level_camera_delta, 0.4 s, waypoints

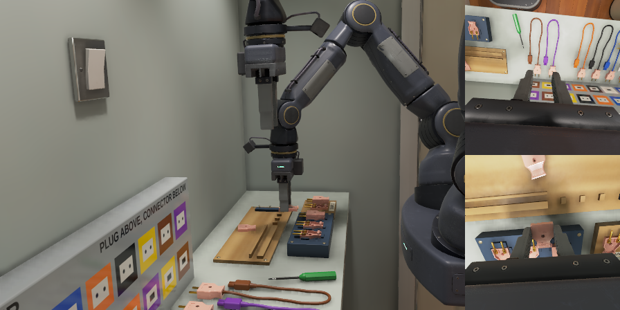R 114 341 1159, 0 100 0, 25 0 97, 35. L 56 91 796, 1 100 0, -25 0 -97, 30. Base. Camera 417, -1 18 98, 100 5 0

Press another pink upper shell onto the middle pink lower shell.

R551505455500500500465 L500500500 B500500500
